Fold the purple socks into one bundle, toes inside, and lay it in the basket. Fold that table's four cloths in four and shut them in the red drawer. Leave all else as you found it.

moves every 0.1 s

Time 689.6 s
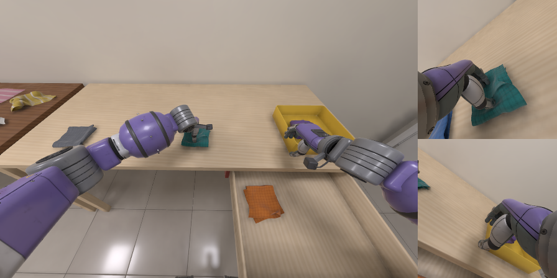C548 R571594327501594534502466594049t515514624i521579625m504579625r487580622e620554231 L484619362500600502498502400039t515479624i521425626m504426625r487424622e424568289 E500548

L499503484t501502500
L499503482
L499503480t500503500
L500503478
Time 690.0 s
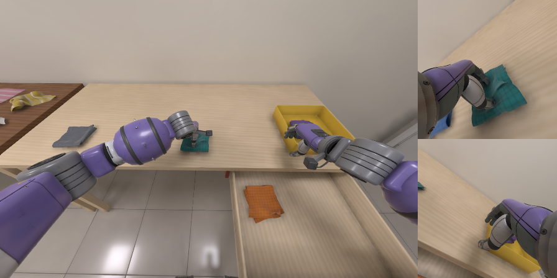C548 R571594327501594534502466594049t515514624i521579625m504579625r487580622e620554231 L484619354500600503498503400039t515480624i520425626m504426625r487424622e421570286 E500548

L500503478t500503500i501501499
L500503478t500503500
L500503478
L499503478t500503501i500501500
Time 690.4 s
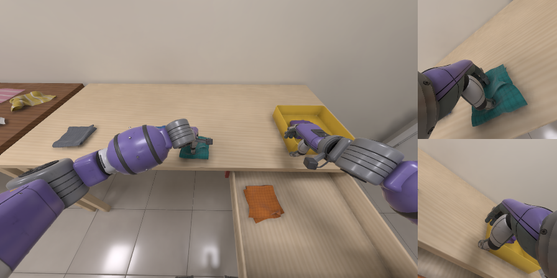C548 R571594327501594534502466594049t515514624i521579625m504579625r487580622e620554231 L484619345500600502498502400039t515480624i521425625m504426625r487424622e417572283 E500548

L499503478
L500503479t499504501
L500504480i500501501
L500504481
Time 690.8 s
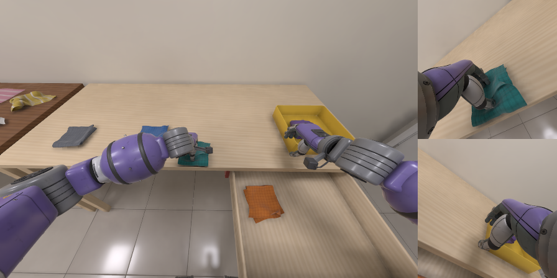C548 R571594327501594534502466594049t515514624i521579625m504579625r487580622e620554231 L484619337500600503498503400039t515480624i521426625m504426625r487424622e414574280 E500548

L499504482
L499503485
L499503489t500505501
L500504492
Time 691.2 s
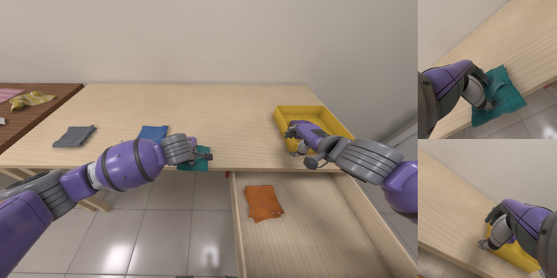C548 R571594327501594534502466594049t515514624i521579625m504579625r487580622e620554231 L484619332500600503498503400040t515481625i521426626m504426625r487424622e412575278 E500548

L500504494
hold
Li500500499
Lt501503500
Li499499500
hold
L500503498
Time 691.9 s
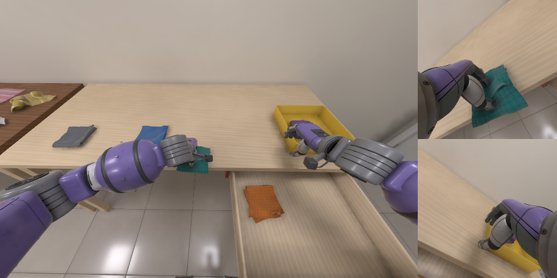C548 R571594327501594534502466594049t515514624i521579625m504579625r487580622e620554231 L484619331500600502498502400040t515481625i521426625m504426625r487424622e412575277 E500548

L500503495t501503500i500499500
L499503493
L500503492
L500500494t500501500
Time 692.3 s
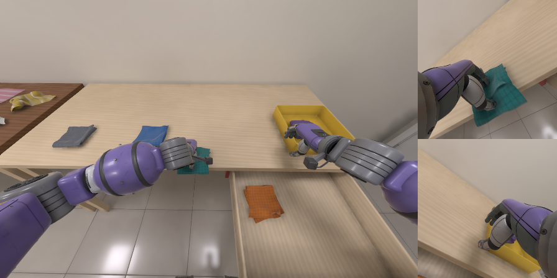C548 R571594327501594534502466594049t515514624i521579625m504579625r487580622e620554231 L483619329500600502498502400043t515483624i521424625m504426625r487424622e412576276 E500548

L500494496t500496500i500502500r500505500
L500487497502500500500t500496500r500504500
L500482495508500500500t500498500i501500500m500499500r500501500
L500484489513500500500t500503500i500496500m500496500r500494500
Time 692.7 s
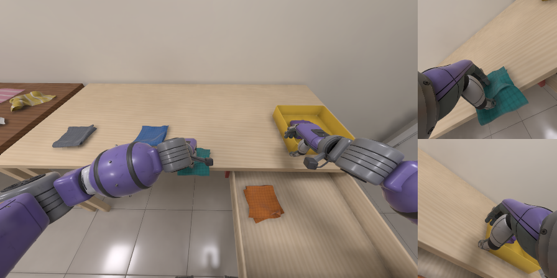C548 R571594327501594534502466594049t515514624i521579625m504579625r487580622e620554231 L484614327500600507498507400040t516481625i521426625m504426625r487428622e411575276 E500548

L500491481516500500500t499505500m500496500r500493500
L500498477518500500500t499505500i500495500m500496500r500493500e492509484
L499502477519500500500t500504500i500496500m500496500r500495500
L500505480519500500500t500504500i500496500m500496500r500496500
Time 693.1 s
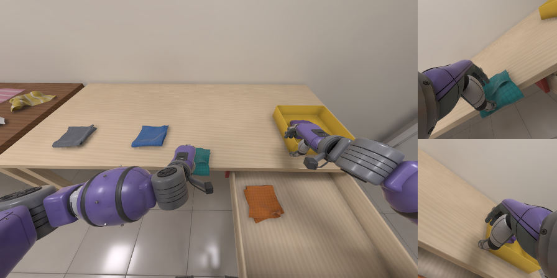C548 R571594327501594534502466594049t515514624i521579625m504579625r487580622e620554231 L483612320501595533498533405051t515486625i521420625m504420625r487419622e407579269 E500548

L500508484519500500500t500504500i500497500m500496500r500497500
L500510487519500500500
L500512490519500500500e501511484
L500513492519500500500e503510487
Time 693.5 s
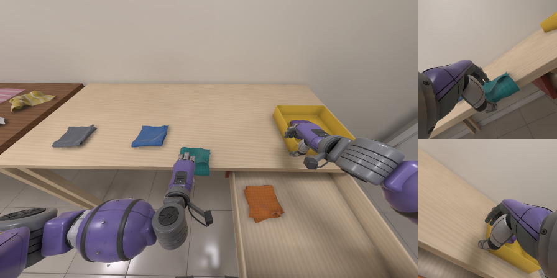C548 R571594327501594534502466594049t515514624i521579625m504579625r487580622e620554231 L483615315501582557498557418058t515490625i521417625m504417625r487417622e406584261 E500548

L501513493519500500500
L500513494518500500500
L500513494519500500500
L500513496518500500500m500501500
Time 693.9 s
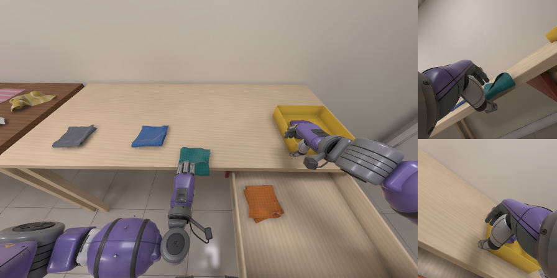C548 R571594327501594534502466594049t515514624i521579625m504579625r487580622e620554231 L483620313501563578498578437058t515490625i521417625m504416625r487417622e409589256 E500548

L500513499516500499500
L500512503513500500500t500499500i500501500r500501500
L500512507511500500500e512505504
L500508508507500500500
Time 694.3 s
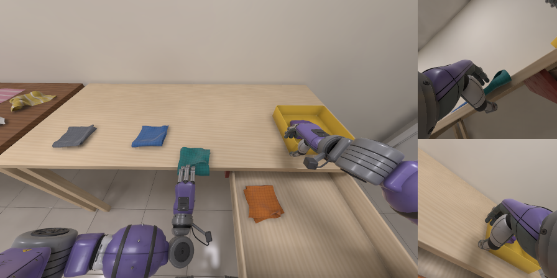C548 R571594327501594534502466594049t515514624i521579625m504579625r487580622e620554231 L483624313502547588499588453057t515489625i521417625m504417625r487417622e414593255 E500548

L500503504503500500500
hold
hold
hold
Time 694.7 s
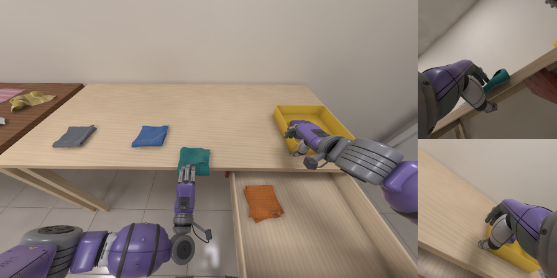C548 R571594327501594534502466594049t515514624i521579625m504579625r487580622e620554231 L483625315502543590499590457056t515489625i521418625m504417625r487417622e415593255 E500548

L500499510
L500497518t500498500i500502500m500503500r500502500
L500496514t500497500m500501500
L500497505t501492499i500504500m500502500r500506500
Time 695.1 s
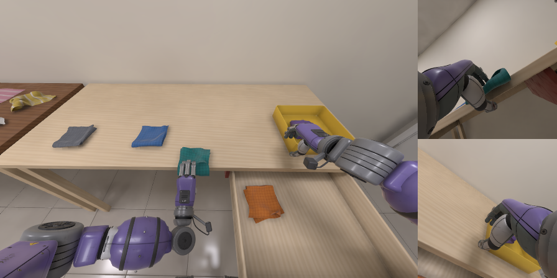C548 R571594327501594534502466594049t515514624i521579625m504579625r487580622e620554231 L483624320502543590499590457053t515487625i521420625m504419625r487419622e416592257 E500548

L500498501t500496500m500503500r500503500
L500498501t500497500m500502500r500505500
L500498501i500502500m500502500r500502500
L500497500t500496500i500505500m500505500r500504500
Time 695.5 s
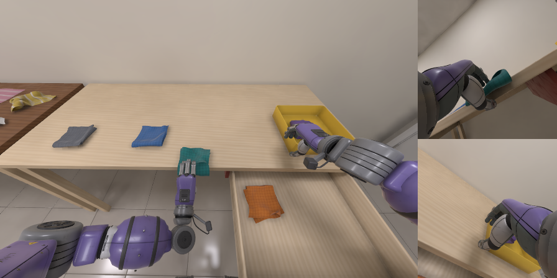C548 R571594327501594534502466594049t515514624i521579625m504579625r487580622e620554231 L483623320502543590499590457045t515483624i521423625m504422625r487424622e415592258 E500548

L500497500
Lt500496500i500505500m500505500r500504500
L500498501t499500500i500501500m500502500
Lt500496500i500502500r500505500
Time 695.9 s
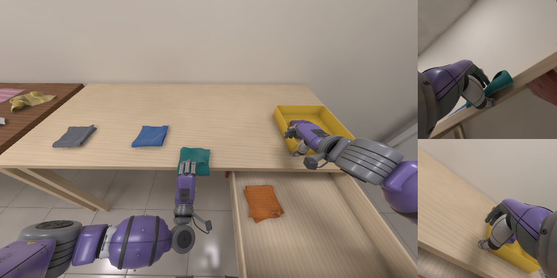C548 R571594327501594534502466594049t515514624i521579625m504579625r487580622e620554231 L483623320502543590499590457037t515479624i521428625m504427625r487428622e415592258 E500548

L500498500t500499500i500502500m500502500r500502500
L500498499t500495500i500505500m500505500r500504500
L500498499t500495500
L500498499i500505500m500505500r500505500
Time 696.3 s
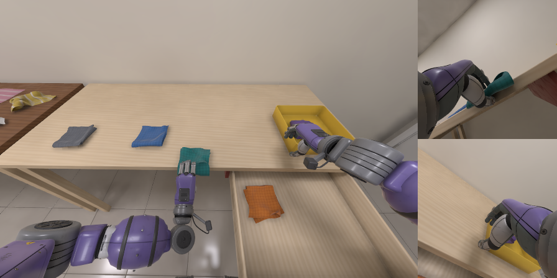C548 R571594327501594534502466594049t515514624i521579625m504579625r487580622e620554231 L483622320502543590499590457027t515474624i521433625m504432625r487433622e414592258 E500548

L500498499t500496500i500505500m500505500
Lt500496500i500505500m500505500r500505500
L500499499t500496500i500504500m500505500
L500499499t500498500i500501500m500501500r500505500
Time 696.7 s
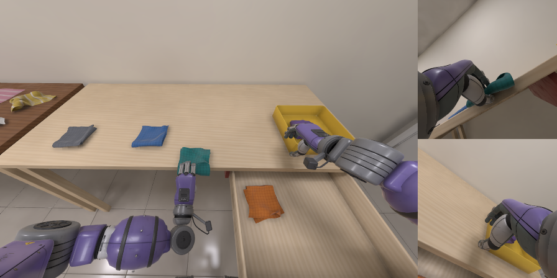C548 R571594327501594534502466594049t515514624i521579625m504579625r487580622e620554231 L483621320502543590499590457016t515469624i521438625m504438625r487438622e414592258 E500548

L500499499t500494498i500504499m500502499r500505500
L500499499t500490497i500506498m500503499
L500500499
Lr500501500
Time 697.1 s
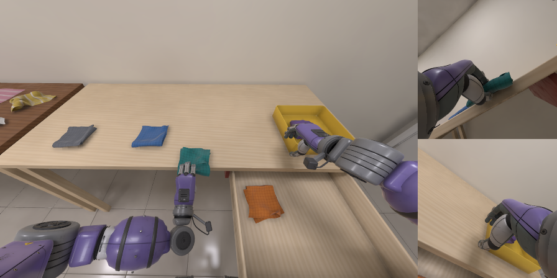C548 R571594327501594534502466594049t515514624i521579625m504579625r487580622e620554231 L483621320502543590499590457005t515461622i521443624m504440624r487443622e414592257 E500548

Lr500501500
L500500499i500502500
Lt500498500r500501500
Lt500497500m500501500
Li500503499r500502500
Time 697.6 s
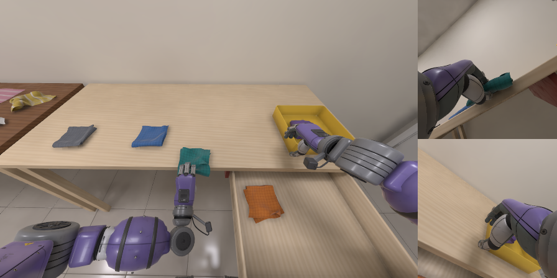C548 R571594327501594534502466594049t515514624i521579625m504579625r487580622e620554231 L483621319502543590499590457004t515461622i521443624m504441624r487444622e414592257 E500548

Lt501496499m500502500
Li500504499r500502500
Lm500502500
Lt500496499
Lr500501500
Li500504499
L500499500t500495498m500502499r500502499
L500493502498501500500
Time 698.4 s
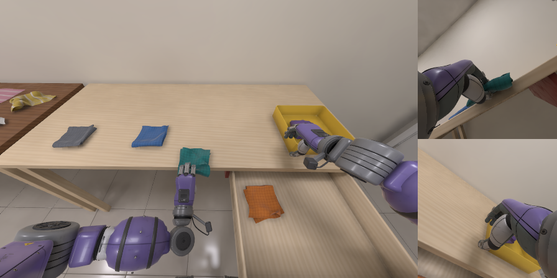C548 R571594327501594534502466594049t515514624i521579625m504579625r487580622e620554231 L483621319502543590499590457002t516460623i521444625m504443625r487446622e414592257 E500548

L500485505495501500500i499505499
L500477509492500500500e489488509
L500470512489500500500e489486512
L501468513487500500500e489485513
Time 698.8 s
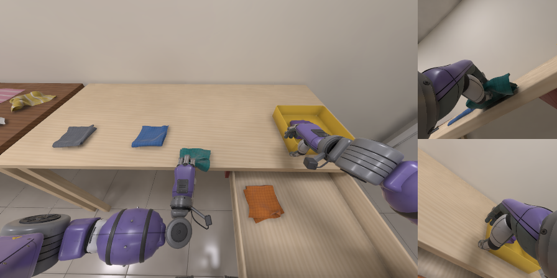C548 R571594327501594534502466594049t515514624i521579625m504579625r487580622e620554231 L483612323502553585499585447002t515461623i521445625m504443624r487447621e410587260 E500548

L502468513486500500500e493485514
L504469514486500500500e497486517
L505470515486500500500e501486519
L506470515485500500500e505486521
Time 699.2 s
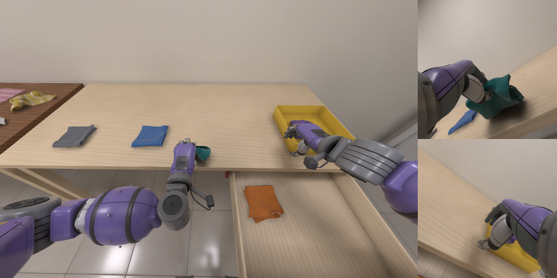C548 R571594327501594534502466594049t515514624i521579625m504579625r487580622e620554231 L485599328502569572499572431002t515461623i521445625m504443624r487447621e408581268 E500548

L508469514484500500500e509486524
L510471512484500500500e513486526
L511472511485500500500e516486527
L511476508488500500500e516487523
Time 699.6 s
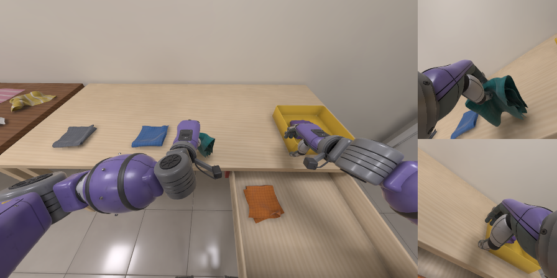C548 R571594327501594534502466594049t515514624i521579625m504579625r487580622e620554231 L488588332502582557498557418002t515461623i521445625m504443624r487447621e413575278 E500548

L509483505491500500500
L505491503
hold
hold
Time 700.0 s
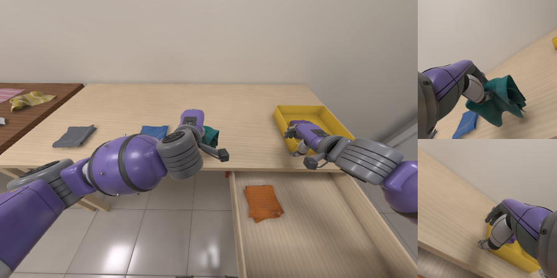C548 R571594327501594534502466594049t515514624i521579625m504579625r487580622e620554231 L491582334502588547498547412002t515461623i521445625m504443624r487447621e417572283 E500548

hold
hold
hold
hold
